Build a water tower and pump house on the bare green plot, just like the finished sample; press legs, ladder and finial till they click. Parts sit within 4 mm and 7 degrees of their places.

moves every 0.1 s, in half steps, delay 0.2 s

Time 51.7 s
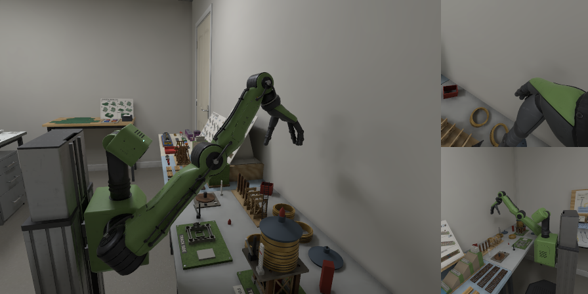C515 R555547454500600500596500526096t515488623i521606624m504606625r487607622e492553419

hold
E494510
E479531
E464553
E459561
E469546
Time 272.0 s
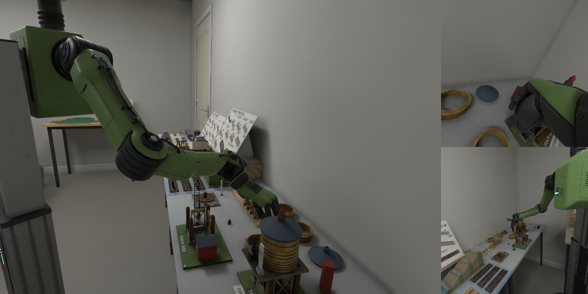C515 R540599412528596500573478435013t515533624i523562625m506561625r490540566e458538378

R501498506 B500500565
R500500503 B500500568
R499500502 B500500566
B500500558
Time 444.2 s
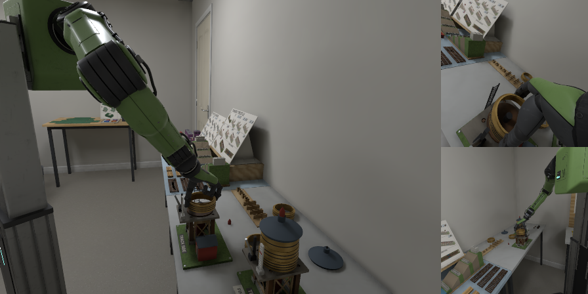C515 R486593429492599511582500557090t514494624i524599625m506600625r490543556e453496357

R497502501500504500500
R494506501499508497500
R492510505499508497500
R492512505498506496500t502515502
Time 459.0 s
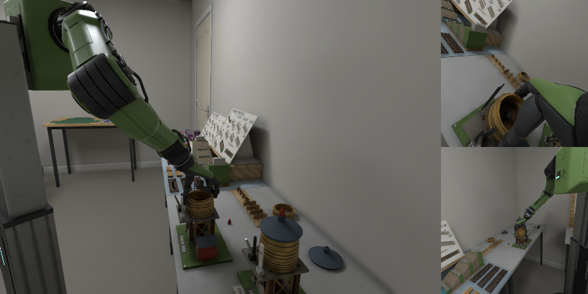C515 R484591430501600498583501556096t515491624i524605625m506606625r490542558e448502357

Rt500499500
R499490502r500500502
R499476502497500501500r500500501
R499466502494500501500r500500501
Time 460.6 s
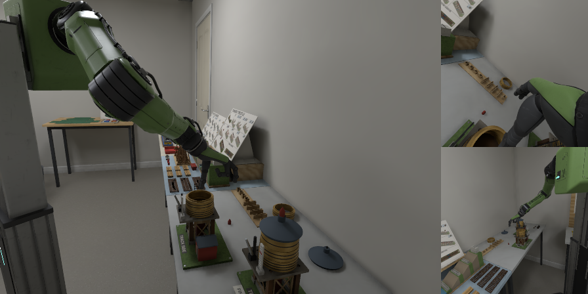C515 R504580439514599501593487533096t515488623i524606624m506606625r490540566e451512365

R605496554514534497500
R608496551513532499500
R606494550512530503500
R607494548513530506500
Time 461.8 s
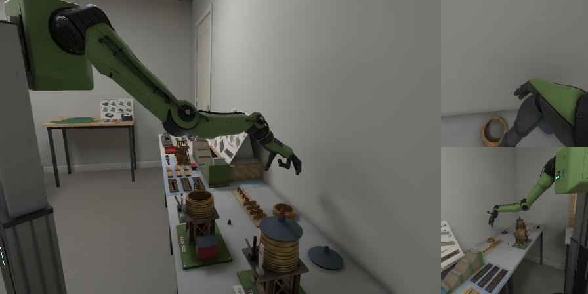C515 R565578470511597521594497467096t515488623i524606624m506606625r490540566e473521432

R506496499
hold
hold
hold
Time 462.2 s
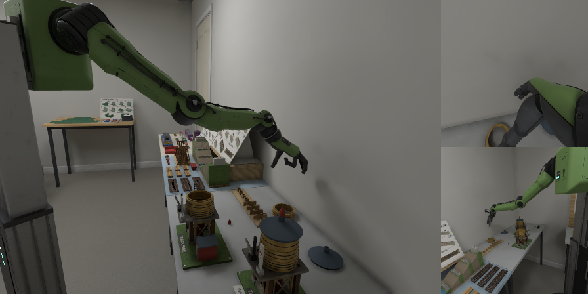C515 R568577471510597524593499464096t515488623i524606624m506606625r490540566e475518435

hold
R500502500
R500510500e502508501
R500522500e502520501
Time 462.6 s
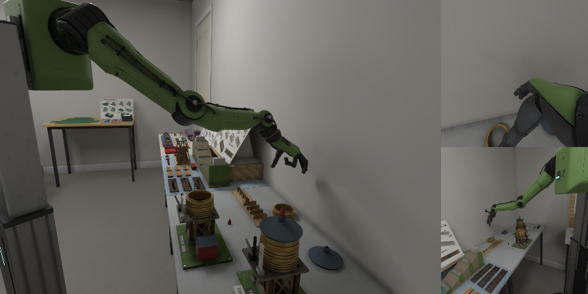C515 R568577471510597524593499464096t515488623i524606624m506606625r490540566e475518435

R500534500e500534500
R500544500e501540503
R499554502e501540506
R499550502e501540506
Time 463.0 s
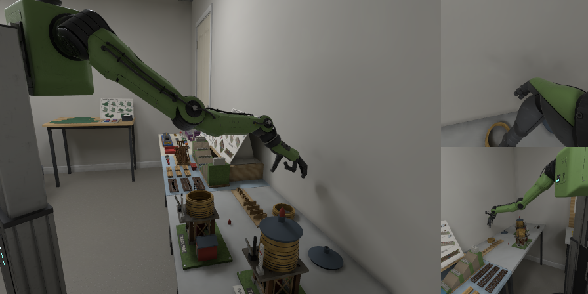C515 R568585471510597524593499464096t515488623i524606624m506606625r490540566e475525435

R499542502e501540503
R500538500e500540500
R500542500e502540501
R500542500e502542501
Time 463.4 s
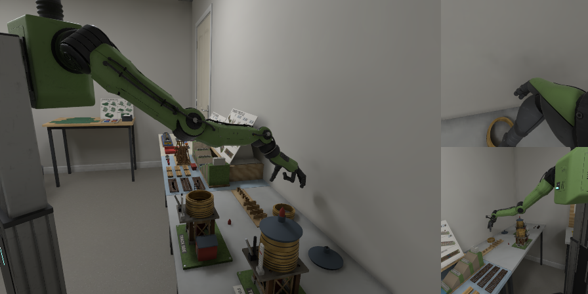C515 R568594471510597524593499464096t515488623i524606624m506606625r490540566e475534435

R502542501e500542500
R500544500e500544500
R500544500e500544500
R499546502e500544500
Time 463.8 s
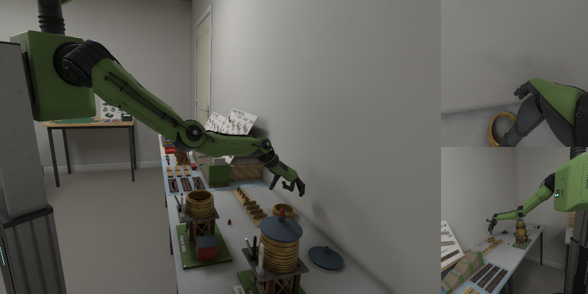C515 R568603471510597524593499464096t515488623i524606624m506606625r490540566e475543435

R499544502e500544500
R499542502e500544500
R500538500e501544498
R500528500e499540497
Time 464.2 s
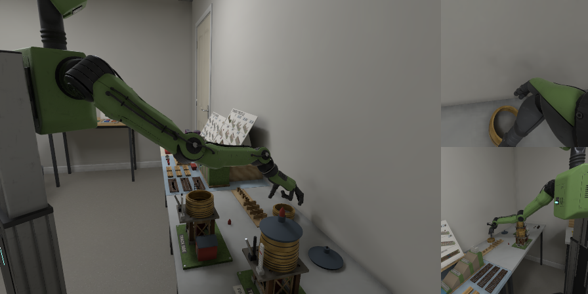C515 R568613471510597524593499464096t515488623i524606624m506606625r490540566e475553435

R500514500e499524497
hold
hold
hold
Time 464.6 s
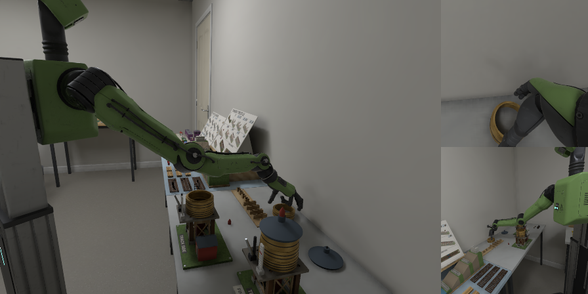C515 R569617471510597524593499464096t515488623i524606624m506606625r490540566e475558435

hold
R498508499502502501500
R498514499504504500500
R500518500
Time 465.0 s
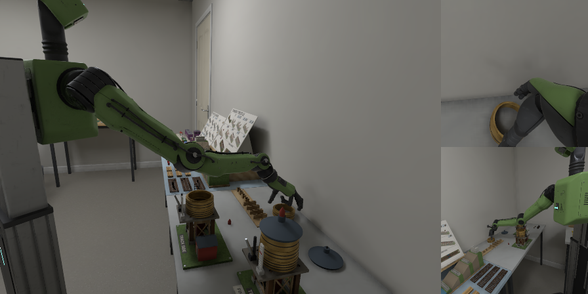C515 R568618471510596524593499463096t515488623i524606624m506606625r490540566e475558435

R500524500501498498500
R500524500500496500500
R498522499500496500500
R500512500
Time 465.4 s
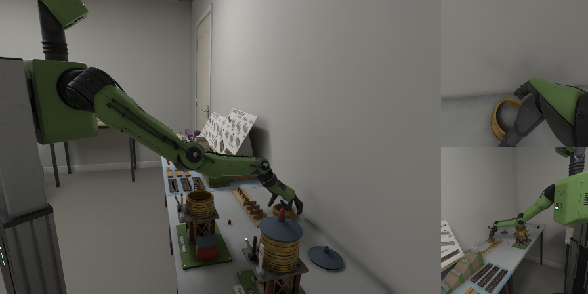C515 R568622471510596526593500464096t515488623i524606624m506606625r490540566e475558436

hold
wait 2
Rt500506501i500492501m500495500
hold
Rt500507501i500494500m500495500
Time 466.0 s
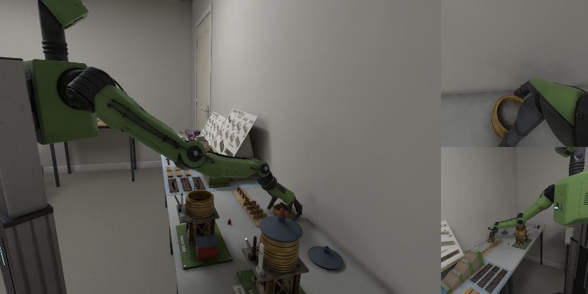C515 R568623471510596526594500465096t515489623i524605625m506606625r490540566e475557437

Rt501501501i499500500m500495500
Rt500499500m500495500
Rt500499500m500499500
Rt500503501i500496501m500499500
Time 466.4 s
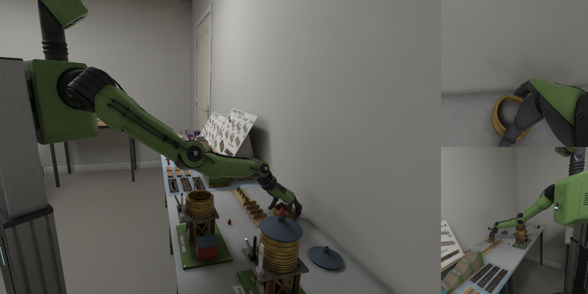C515 R568623471510596526594500465091t515493624i524599625m506599625r490540566e475557437

Rt500509502i500493501m500496500r500500497
Rt500513502i500492500m500494500
Rt500512502i500493500r500500497
Rr500500497
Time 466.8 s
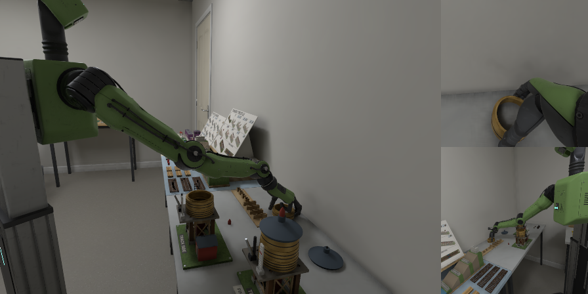C515 R568623471510596526594500465088t515494625i523596626m506597625r490540564e475557437

Rr500500497
Rr500500497
hold
Rr500501497
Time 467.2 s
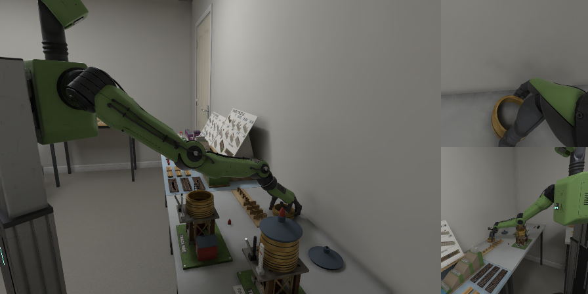C515 R568623471510596526594500465086t515496625i524596625m506597625r490540560e475557437

R500496500
R500484500e498484499
R500466500r500501499e498468499
R500450500e498460496
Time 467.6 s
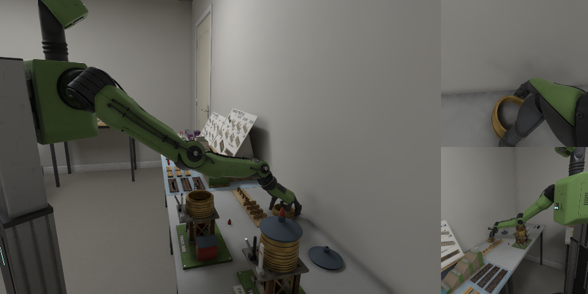C515 R568622471510596526594500465086t515496625i524596625m506597625r490541557e475556437

R498446499e497462493
R498452499r500501499e498460496
R500456500e500456500
R500458500e500456500
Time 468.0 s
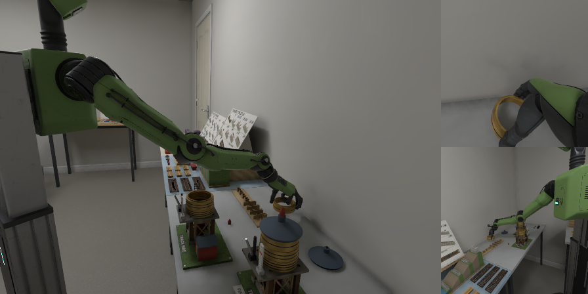C515 R568613471510596526594499465086t515496625i524596625m506597625r490542556e475548436

R499460502e501456503
R497472501e501456506
R500486500
hold
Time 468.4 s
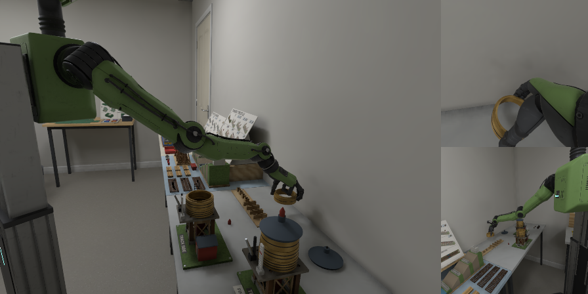C515 R568604471510596526594500465086t515496625i524596625m506597625r490543556e475538437

Rt501509501i499493501
hold
hold
R488490511497496501500
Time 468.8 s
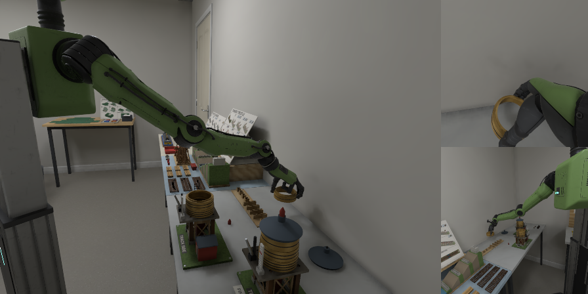C515 R568603471510596526594500465085t515496625i523595625m506596625r490543556e475537437

R474480524494492501500
R455468538493488500500
R443460547491484499500
R429454553493480500500
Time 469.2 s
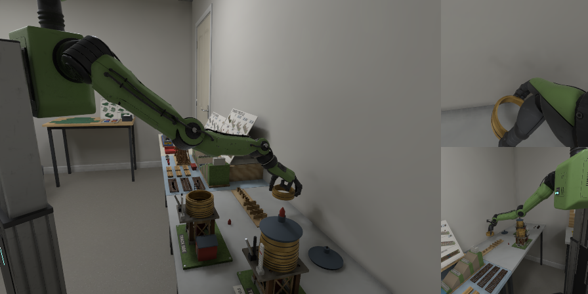C515 R565601474509597524595499468085t515496625i523595625m506596625r490543556e472542434

R423450556493480500500
R420448556494478501500
R421450555496478500500
R419450553498478499500
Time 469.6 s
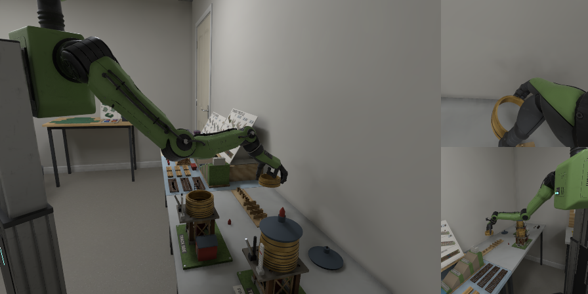C515 R548589485506598519599497484085t515496625i523595625m506596625r490543556e465549430

R419450553501478498500
R424454549501478498500
R434460541501480498500
R447470533503484499500
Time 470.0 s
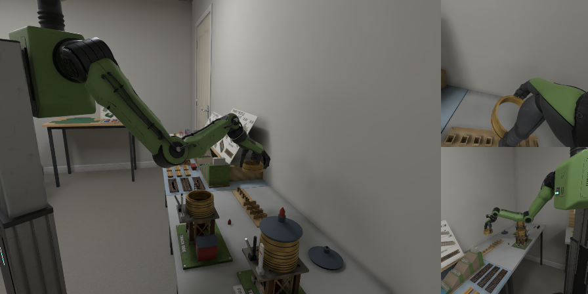C515 R533580494504598519600496498085t515496625i523595625m506596625r490543556e459554431

R464480524503490499500t499509502
R480490513
R494496506500498500500
hold
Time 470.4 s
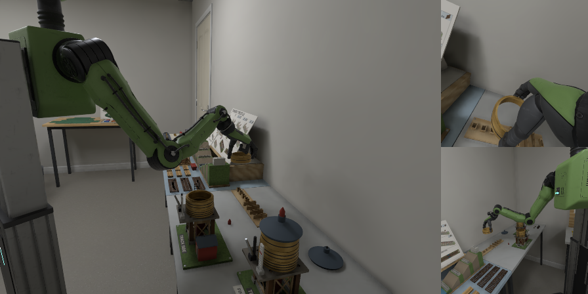C515 R523574500504598521600495508085t515495625i523595625m506596625r490543556e456556432

hold
R499500502
B500500493
B500500480
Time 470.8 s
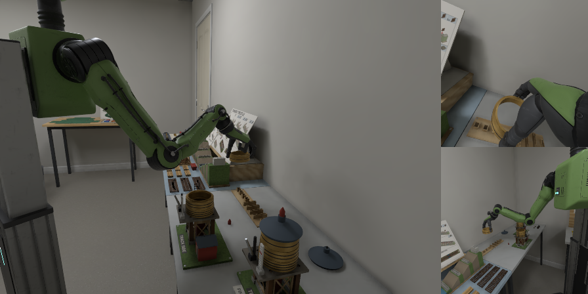C515 R523574500503598521599495509086t514495625i523595625m506596625r490543556e456556432

R501500498 B500500464
R500500496 B500500451
R500500496t501510502 B500500440
B500500432
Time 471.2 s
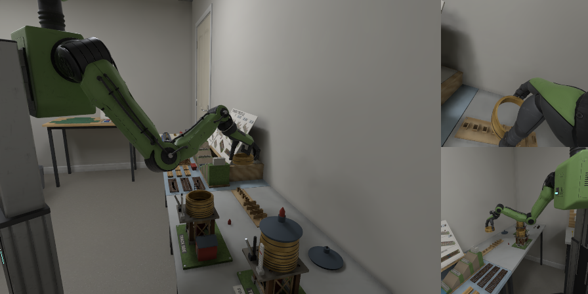C515 R528574486505598520600495499086t514495625i523595625m506596625r490543556e455556424

B500500428
B500500425
B500500426
B500500429
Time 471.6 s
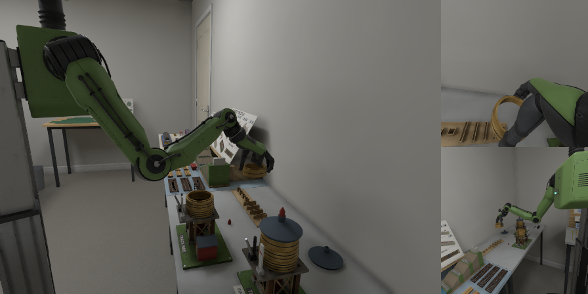C515 R535574450509598519598495479086t515495625i523595625m506596625r490543556e451556405

B500500437
B500500446
B500500458
B500500471
